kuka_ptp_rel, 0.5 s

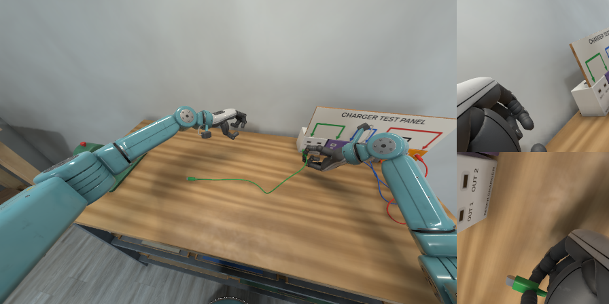R joints 34 39 -5 99 71 -84 142, 574 -268 83, 58 80 -18, -9 -15 -98, 0, tips 18 35 106, 19 54 108, 6 45 64. L joints 79 18 -69 64 106 -30 -23, 654 -48 128, 10 -60 -79, -61 59 -52, 11, tips 17 -28 107, 18 -65 108, 6 -44 74. Torso joints 261. Base. Head 0 43. Camera 169 0 471, 73 0 -68, 0 -100 0

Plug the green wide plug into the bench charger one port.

R: PTP_REL {A1 3.17, A2 -2.35, A3 2.14, A4 -13.42, A5 1.11, A6 4.58, A7 -4.18}
R: SET_thumb({thumb_x 0.7, thumb_y 2.4, thumb_z -1.3})
R: SET_index({index_x 0.9, index_y -0.9, index_z -0.9})
L: PTP_REL {A1 0.01, A2 0.06, A3 -0.04, A4 0.12, A5 -0.05, A6 0.05, A7 0.10}
L: GRIP(11.4)
